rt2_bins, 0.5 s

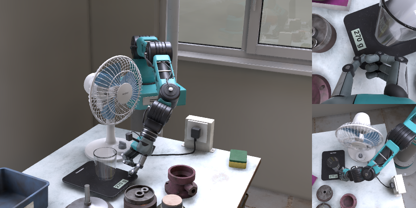R 287 674 41, 54 25 -80, 40 -92 -1, 0, tips 0 0 122, 19 9 91, 0 9 91, -19 9 91. Camera 638 1860 738, -33 -88 -34, -94 34 2

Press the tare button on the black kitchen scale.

0 128 128 124 128 128 128 255 128 128 128 128 128 128 128 128 128 128 128 128
